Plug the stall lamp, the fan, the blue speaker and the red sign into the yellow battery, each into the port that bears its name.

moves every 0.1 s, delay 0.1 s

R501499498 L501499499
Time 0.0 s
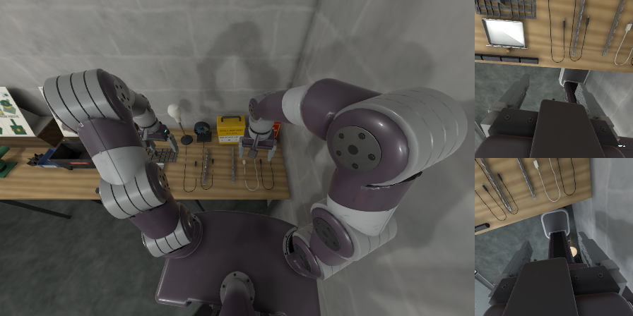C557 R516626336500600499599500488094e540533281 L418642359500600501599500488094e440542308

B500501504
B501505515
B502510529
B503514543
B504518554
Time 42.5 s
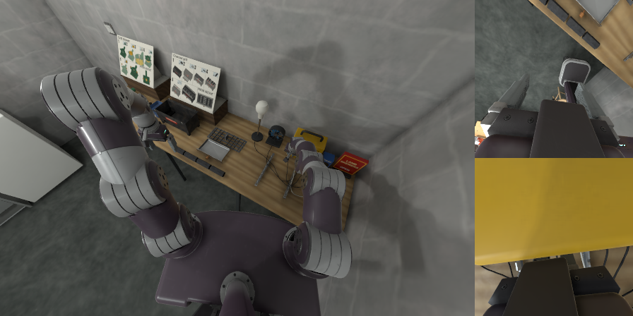C557 R588720404516593534589501454023e566626329 L418642359500600501599500488094e440541308

hold
hold
hold
R499492496
R497484493
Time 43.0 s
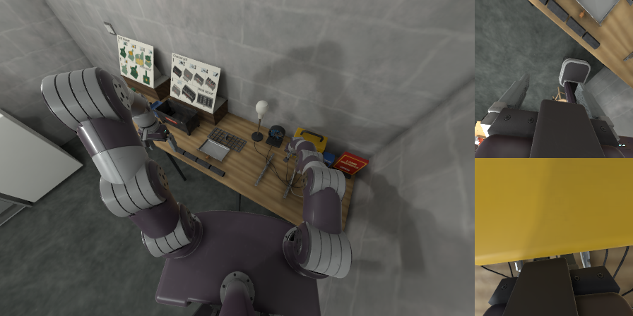C557 R588720403516593533589501454023e566624329 L418642359500600501599500488094e439541308

R495474489
R493466485500500500521
R490462479
R488462475499500500525
R487464474
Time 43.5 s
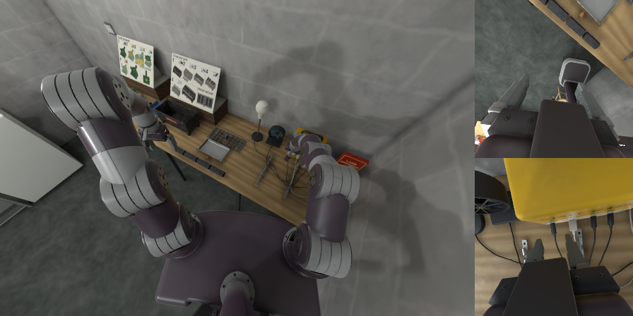C557 R585706397516593534589501454044e564608325 L418642359500600500599500488094e439541308

R487469475499500501507
R490476481
R494484487
R497492493
hold
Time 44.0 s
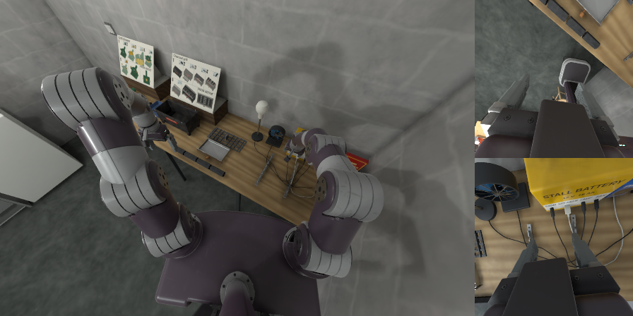C557 R579691386516593534589502454070e561589317 L418642359500600501599500488094e440541308

hold
hold
hold
hold
hold
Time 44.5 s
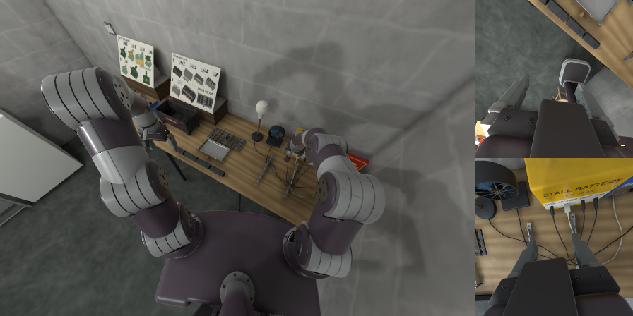C557 R579691386516593533589501454070e561589317 L418642359500600501599500488094e440541308

hold
R501499499
hold
hold
hold
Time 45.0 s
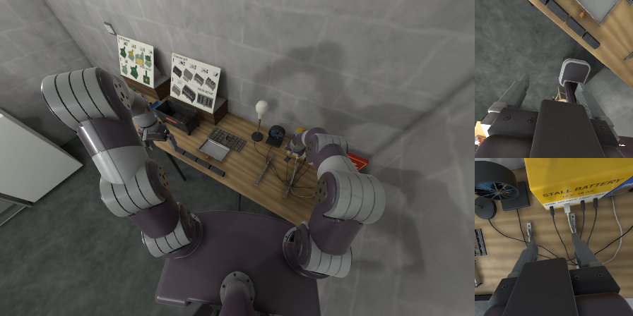C557 R579691386516593533589501454070e561589317 L418642359500600501599500488094e440541308

done
